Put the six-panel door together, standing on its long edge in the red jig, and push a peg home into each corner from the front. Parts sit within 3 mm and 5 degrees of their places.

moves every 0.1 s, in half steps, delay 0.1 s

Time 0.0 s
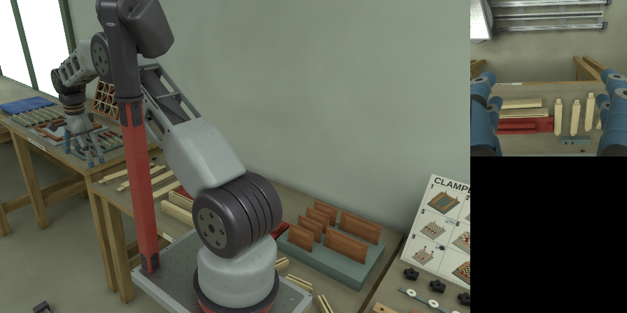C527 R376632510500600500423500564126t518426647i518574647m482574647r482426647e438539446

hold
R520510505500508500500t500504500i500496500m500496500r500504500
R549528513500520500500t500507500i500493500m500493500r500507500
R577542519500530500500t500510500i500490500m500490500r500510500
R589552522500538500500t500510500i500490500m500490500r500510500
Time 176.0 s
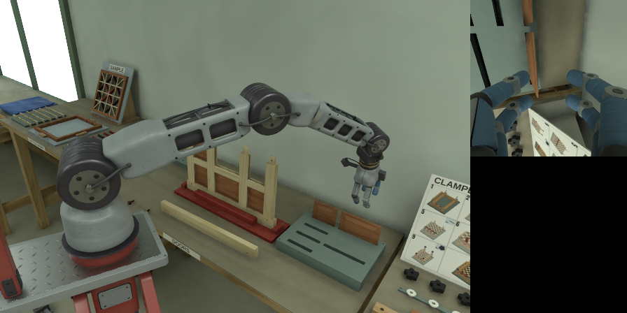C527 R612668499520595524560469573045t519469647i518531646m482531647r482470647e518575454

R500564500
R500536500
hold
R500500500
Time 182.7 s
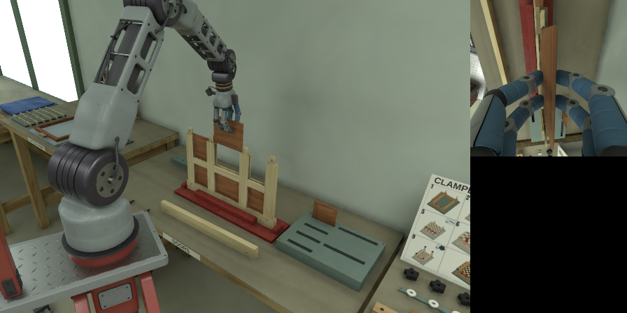C527 R494626555509599510562487577009t519488646i518513646m482512646r482487647e451514478

R500506500
R500500500
hold
R500504500i500488496m500483493r500520491
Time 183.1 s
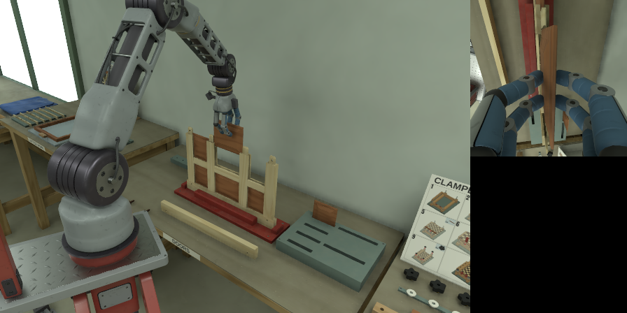C527 R495627555509599510562487577009t519488646i518513646m482512646r482487647e451514478

R500526500
R500552500
R500570500
R500574500
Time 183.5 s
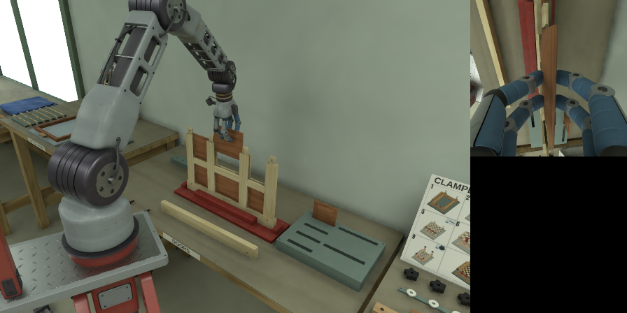C527 R495637555509599510562487577009t519488646i518514646m482513646r482488647e453518482

R498566498
R498554500
R500540500
R500532500
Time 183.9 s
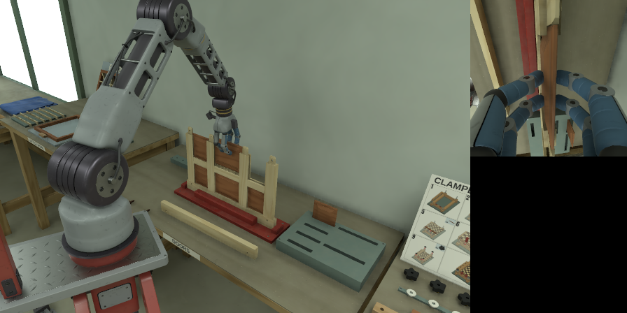C527 R494649555509599510562487578009t519488646i518514646m482513646r482488647e456523487

R500516500
R500506500
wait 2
Rt500505498i500494498m500491497r500510496
Rt500499500i500499500m500499500r500501500
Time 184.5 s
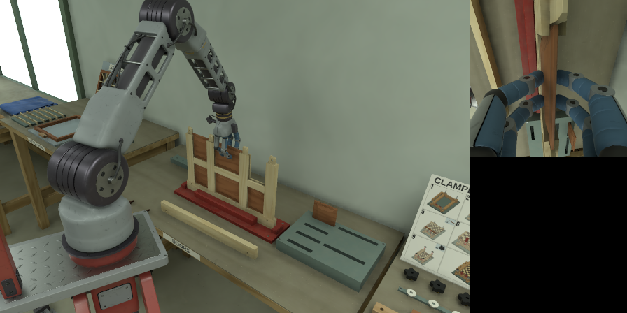C527 R495651555509599510562487577011t519487647i518515647m482514647r482487647e456524488

Ri500501500m500501500r500499500
hold
Rt500499500i500501500m500500499r500499500
R500500500i500501500m500501500
Rt500495500i500505500m500505500r500495500
Rt500491500i500508500m500509500r500490499
Rt500489500i500511500m500511500r500489499
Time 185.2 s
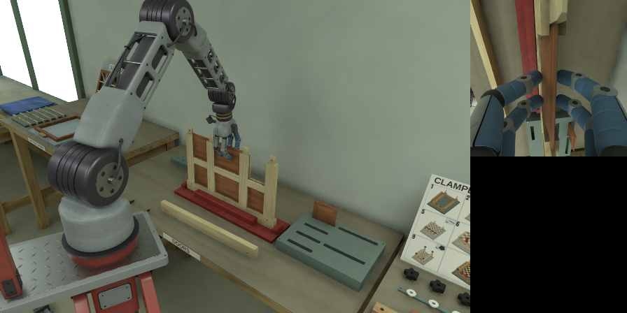C527 R494651555509599510562487577022t519482647i518520647m482519647r482482647e456524488

Rt500489500i500511500m500511500r500489500
Rt500492500i500509500m500508500r500492500
Rt500495500i500504500
Rr500497500
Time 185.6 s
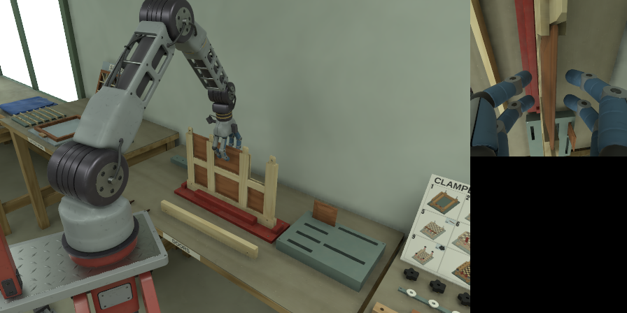C527 R494651555509599510562487577044t518471647i518531647m482529647r482471647e456524488

hold
R500486500
R500462500
R500432500
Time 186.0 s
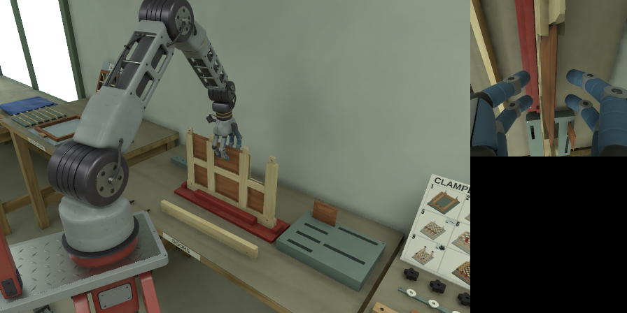C527 R494648555509599510562487577045t518470647i518531647m482530647r482470647e456523486

R502408500
R514400495
R535404488498500500500
R560432478496502502500
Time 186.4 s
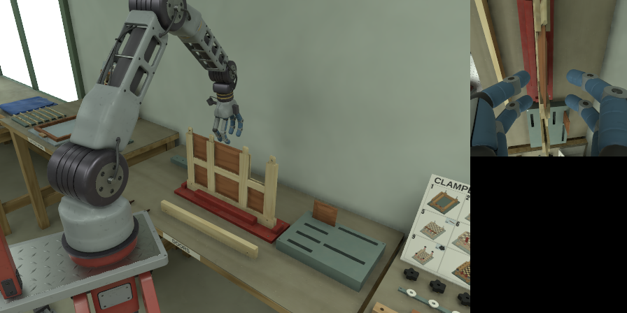C527 R498628553509599510562487577045t518470647i518531647m482530647r482470647e453515478

R584472470496504502500
R598508467496504502500
R601528465496504502500
R601536465496502502500
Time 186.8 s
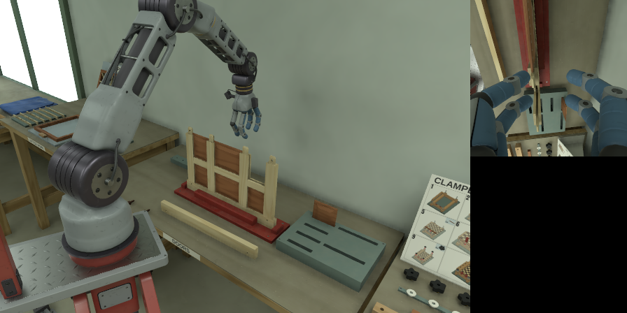C527 R514626547508599507564490576045t518470647i518531647m482530647r482470647e459516476

R601536465496502502500
R601536465496502502500
R601536463496502502500
R601536463
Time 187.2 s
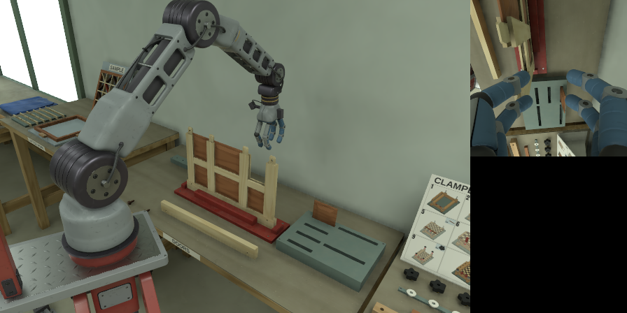C527 R538634539506600503565494576045t518470647i518531647m482530647r482470647e476527477

R601536465498500502500
R601536465498500502500
R601536465498500502500
R599536463498500504500
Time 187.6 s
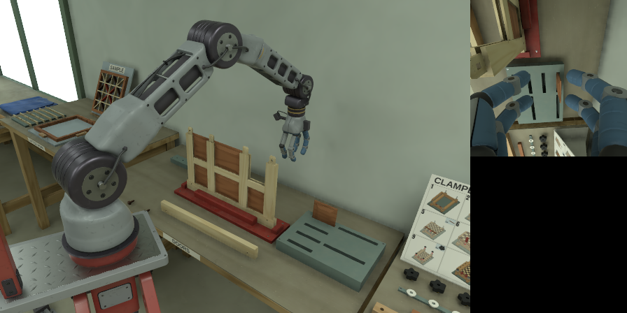C527 R559642531504600502565496576045t518470647i518531647m482530647r482470647e490540476

R599538465498498504500
R596542466498498502500
R588550470500498502500
R572564475500498502500
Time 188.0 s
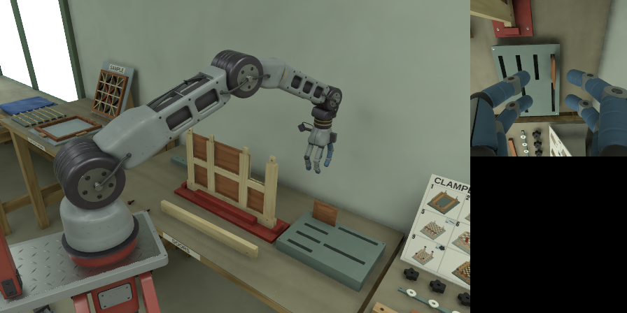C527 R579651523501600501564499577045t518470647i518531647m482530647r482470647e503560474

R551578481
R529588490
R512590495
R504584500
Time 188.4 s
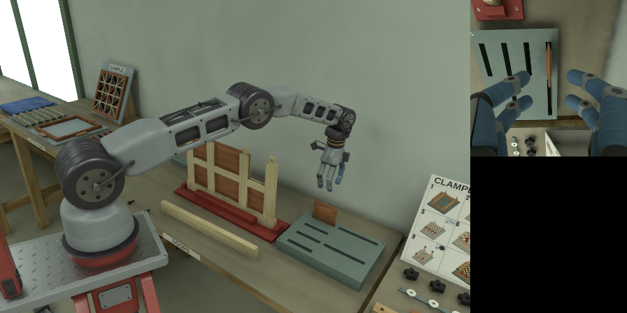C527 R587668520500600500564500577045t518470647i518531647m482530647r482470647e509579473

R500572502500500500500
R500550502
R500522500
R500504500
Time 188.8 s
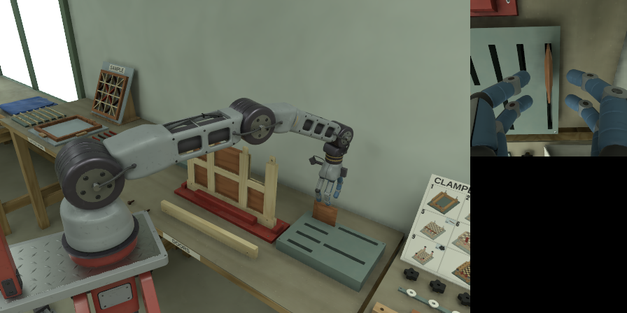C527 R587679521500600500564500577045t518470647i518531647m482530647r482470647e510587474

hold
hold
R500518500t500504500i500496500m500497500r500504500
R500538500t500505500i500495500m500495500r500505500
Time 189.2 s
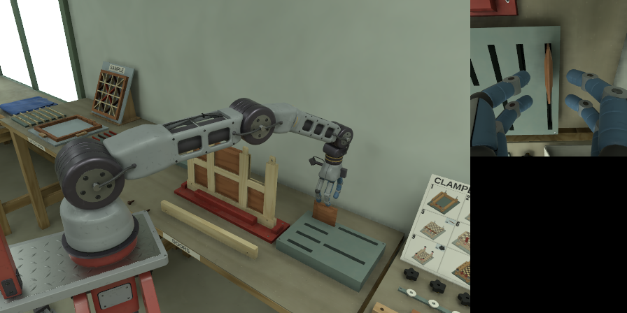C527 R587679521500600500564500577045t518470647i518531647m482530647r482470647e510587474

R498552500t500505500i500495500r500505500
R500550500t500505500i500495500m500495500r500505500
R500546500t500505500i500495500m500495500r500505500
R500538500t500505500i500495500m500495500r500505500
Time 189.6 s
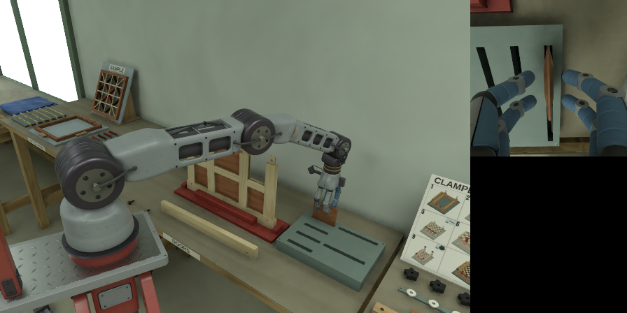C527 R587690521500600500564500577032t518477647i518524647m482525647r482476647e510594474

R500526500t500505500i500495500m500495500r500505500
R500516500t500505500i500495500m500495500r500505500
R500506500t500505500i500495500m500495500r500505500
Rt500505500i500495500m500495500r500505500
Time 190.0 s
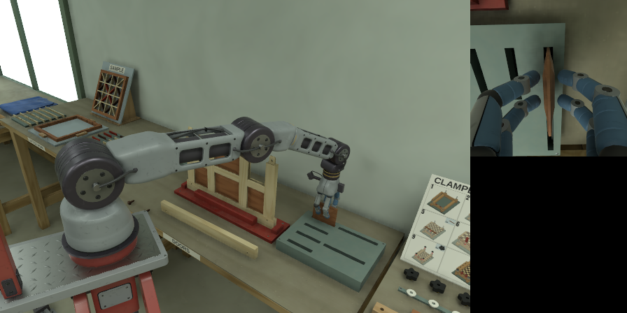C527 R586695521500600500564500577018t519484647i518518647m482518647r482482647e510601474

Rt500505500i500495500m500495500r500505500
Rt500505500i500495500m500495500r500505500
Rt500501500i500497500m500495500r500505500
Rt500502499i500498499m500498499r500502499
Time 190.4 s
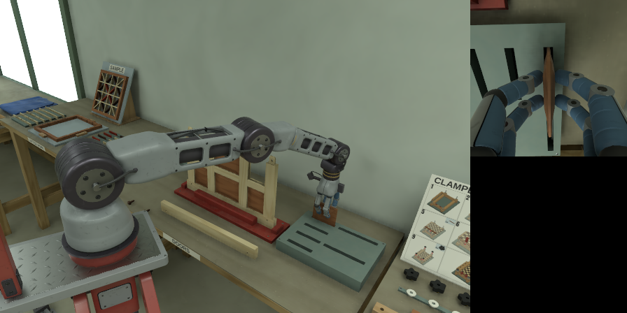C527 R586695521500600500564500577011t519487647i518515647m482514647r482487647e510601474

Rt500506498i500491497m500492497r500507497
Rt500511496i500485494m500487494r500514494
R500494500t500513494i500482492m500483492r500517492
R500466500
R500432500m500484493
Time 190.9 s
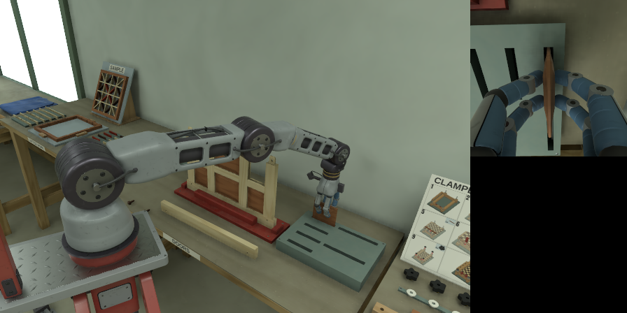C527 R586694521500600500564500577009t519489647i518513647m482513646r482488646e510600474

R498404502
R494394502
R480392503
R464398506500502500500
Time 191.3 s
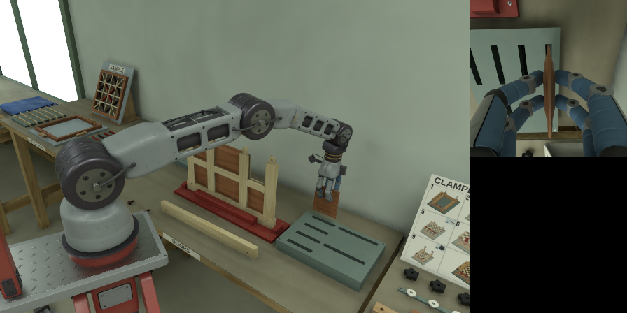C527 R585671521500600501564499577008t519489646i518513647m482513646r482488646e509577474

R445406510
R433414511
R423418513
R421420513
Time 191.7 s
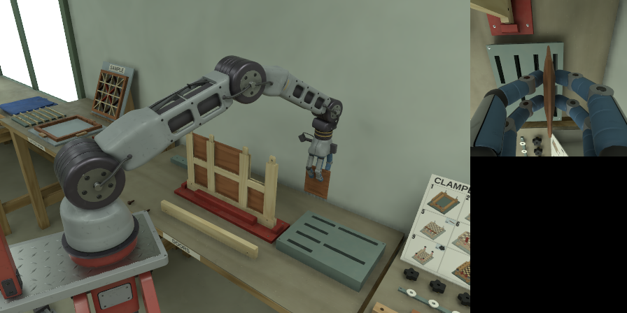C527 R573655523501600501564499576008t519489646i518513647m482513646r482488646e502558474

R421422513500502502500
R421424513
R421424513
R421422515
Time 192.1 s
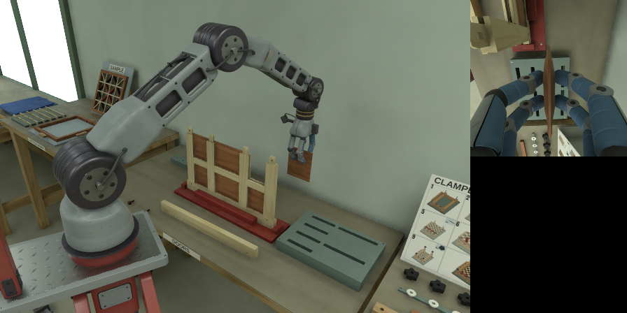C527 R556638526500600501565499576008t519489646i518513647m482513646r482488646e490538473

R421422515
R419424513
R419424513
R421424515500498502500
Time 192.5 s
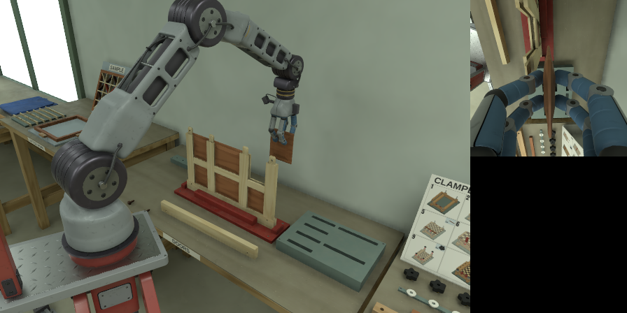C527 R537620529500600501565499576008t519489646i518513647m482513646r482488646e474520469

R421432515
R425448511498498502500
R453490507498498500500
R482530505
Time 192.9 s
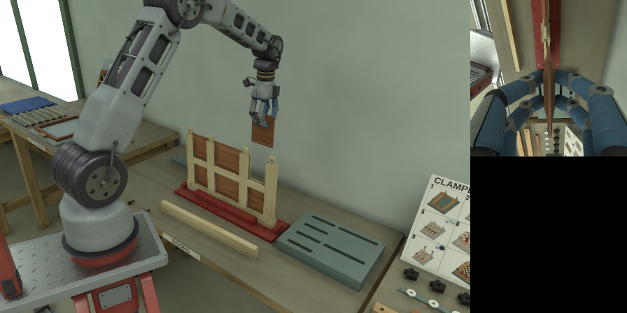C527 R523610532500600500564500577008t519489646i518513647m482513646r482488646e464512467

R498534502
hold
hold
hold
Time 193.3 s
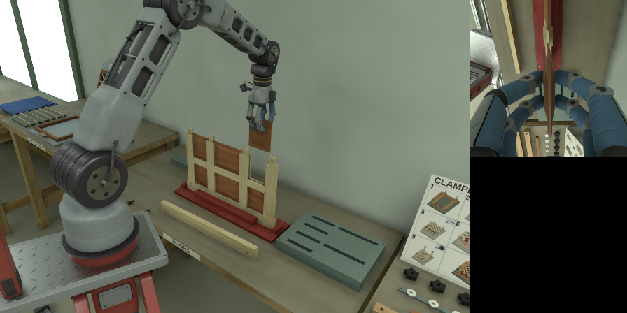C527 R523614532500600500564500577008t519489646i518513647m482513646r482488646e464513468

R498522500502498500500
R498540500
R498546500
R500540500
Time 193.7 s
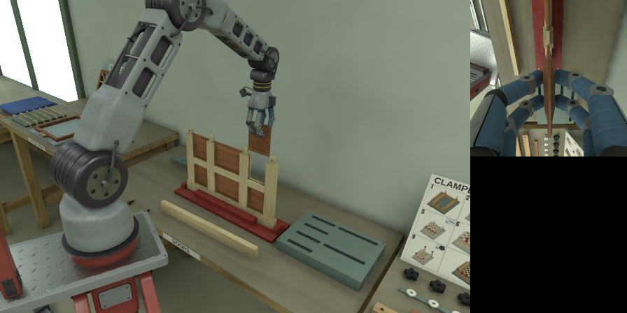C527 R522621532500600501563499578008t519489646i518513647m482513646r482488646e466515469

R500538500
R500532500
R500518500
hold
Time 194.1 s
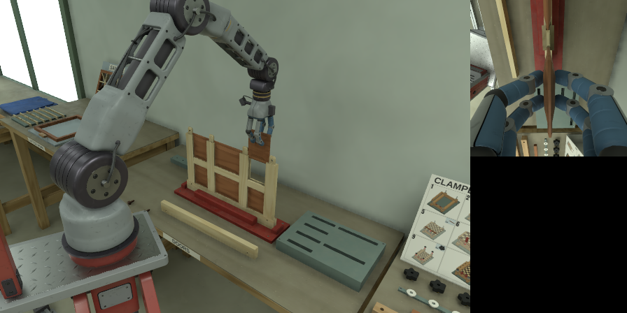C527 R522627532500600501563499578008t519489646i518513647m482513646r482488646e467517471

hold
hold
R500528500
R500556500
R500574500
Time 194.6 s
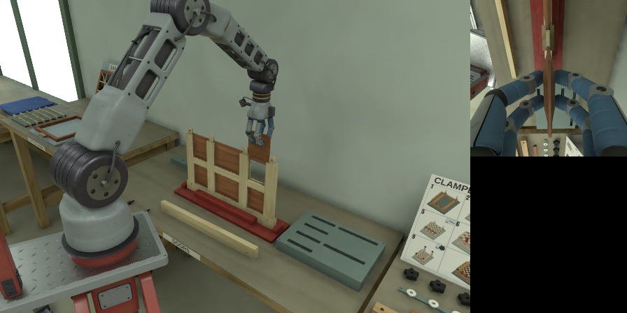C527 R522629532500600501563499578008t519489646i518513647m482513646r482488646e468518471

R500572498
R500564498
R500552498
R500542500i500482492r500515494
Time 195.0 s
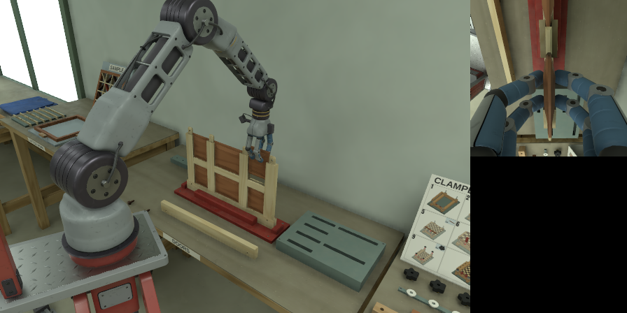C527 R522645532500600501563499578008t519489646i518513647m482513646r482488646e473525477

R500534500
R500518500
hold
hold
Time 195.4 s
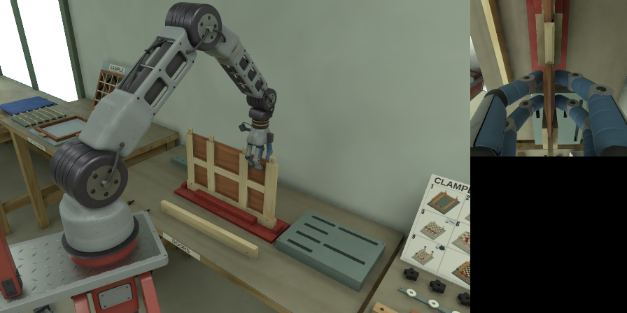C527 R522651532500600501563499578009t519488646i518513647m482513646r482488646e474527478

Rt500509496i500486494m500488495r500512495
Rt500503499i500495499m500496499r500504499
Rt500499500i500501500m500501500r500499500
R500500500
Rt500499500i500501500m500501500r500499500
hold
Rt500497500i500503500m500503500r500497500
Rt500493500i500507500m500507500r500493500
Rt500490500i500509500m500510500r500491500
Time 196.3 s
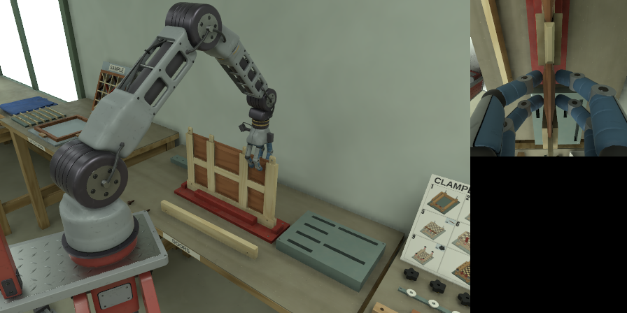C527 R522651531500600501563499578018t519484647i518518647m482517647r482484647e474527478

Rt500489500i500510500m500511500r500489500
Rt500490500i500509500m500510500r500490500
Rm500506500
Rr500496500
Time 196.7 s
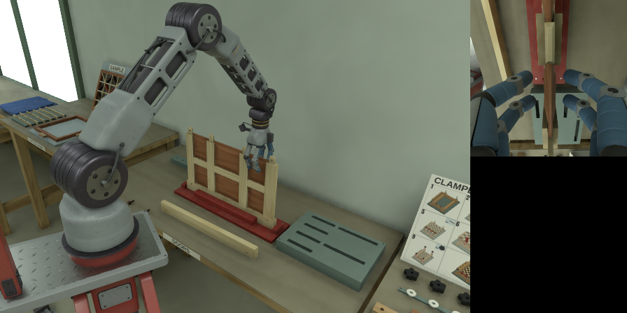C527 R522651532500600501563499578040t519472647i518528647m482528647r482473647e474527478

hold
R500496500
R500476500
R500450500
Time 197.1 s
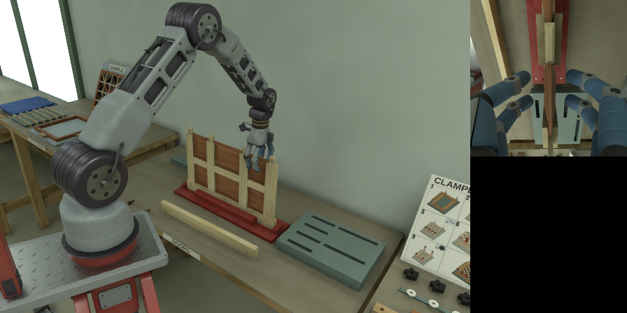C527 R522649531500600501563499578044t519470647i518530647m482530647r482470647e473526477

R500420500
R494404498
R475412490
R453438481
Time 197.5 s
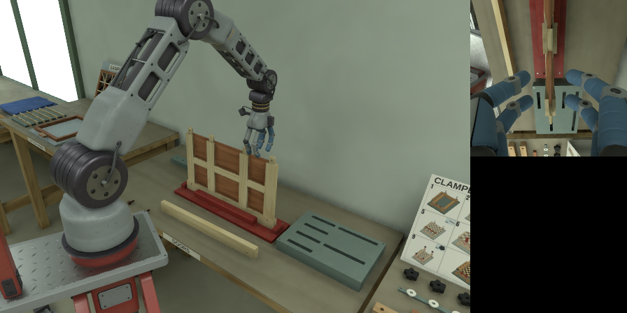C527 R520631531500600501563499578044t519470647i518530647m482530647r482470647e467517471

R436492472
R428544467
R426574469
R428578469
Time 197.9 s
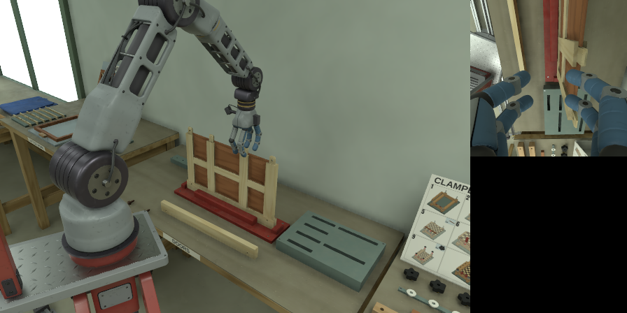C527 R506637525500600501563499578044t519470647i518530647m482530647r482470647e461512469

R432580471
R431584477
R433586481
R435590486500498500500
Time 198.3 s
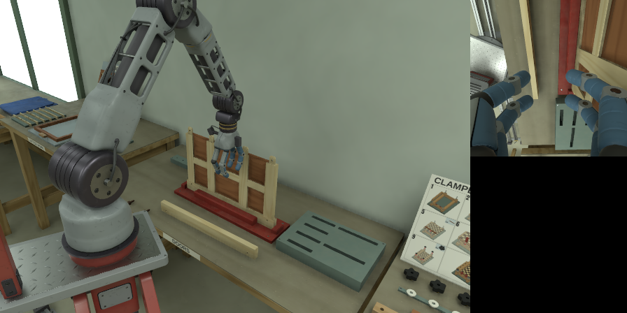C527 R491654520500600501563499578044t519470647i518530647m482530647r482470647e459515474

R439590490500496500500
R440592494
R444592496500498500500
R450594497500498500500
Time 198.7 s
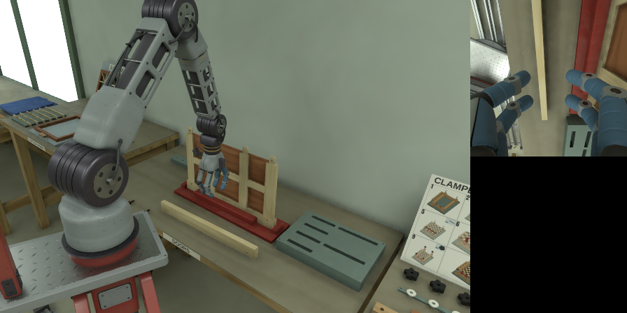C527 R479674518500600501561499579044t519470647i518530647m482530647r482470647e459524486

R464594498
R480590499500498500500
R492578499
R498560498
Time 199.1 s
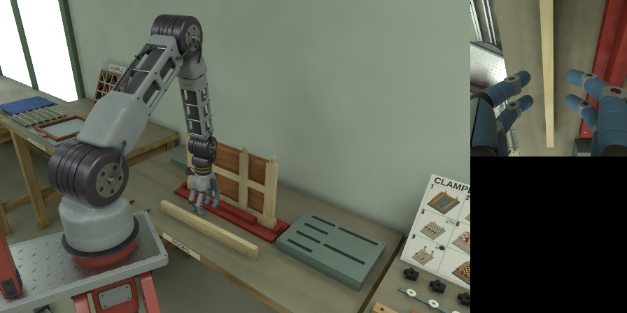C527 R473693518500600500560500580044t519470647i518530647m482530647r482470647e462538497

R500534500
R500512500
hold
hold
R500516500t500504500i500495500m500496500r500504500
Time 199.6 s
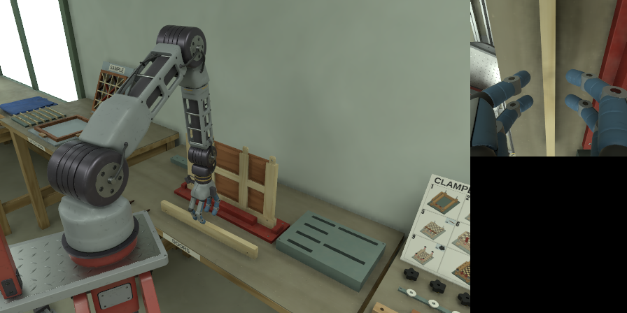C527 R473697518500600500560499580044t519470647i518530647m482530647r482470647e463542499

R500532500t500506500i500494500m500495500r500505500
R500542500t500506500i500494500m500495500r500505500
R502540500t500506500i500494500m500495500r500505500
R502534500t500506500i500494500m500495500r500505500
